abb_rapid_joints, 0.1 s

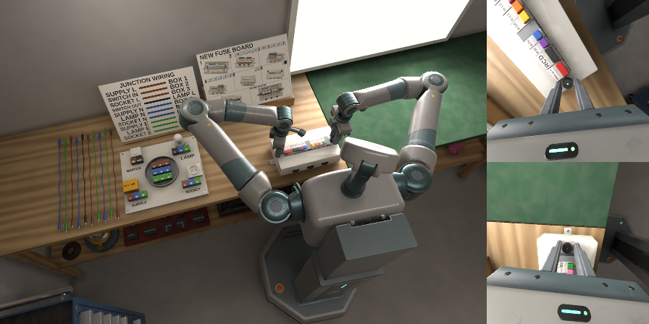R joints 93 37 -90 134 -87 90 8, 429 -134 88, 0 -1 -100, -100 2 0, 32. L joints 108 34 -107 136 -85 75 -14, 414 129 87, 0 0 -100, -93 38 0, 32. Torso joints 614. Base. Camera -301 381 1408, 46 -6 -88, -18 -98 -3
T_ROB_R: MoveAbsJ [92.8,36.9,-89.9,133.7,-87.5,90.2,8.0], vmax, fine, tool0;
T_ROB_R: g_MoveTo 32.1;
T_ROB_L: MoveAbsJ [107.8,34.2,-107.4,135.7,-84.7,74.8,-13.6], vmax, fine, tool0;
T_ROB_L: g_MoveTo 31.8;
Set_torso [614.3];
Set_base [0.0,0.0,0.0];

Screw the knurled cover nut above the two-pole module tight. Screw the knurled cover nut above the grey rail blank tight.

T_ROB_R: MoveAbsJ [92.9,37.0,-89.7,133.7,-87.2,90.2,7.9], vmax, fine, tool0;
T_ROB_L: MoveAbsJ [107.9,34.2,-107.3,135.7,-84.5,74.8,-13.7], vmax, fine, tool0;
Set_base [-0.1,0.0,0.0];
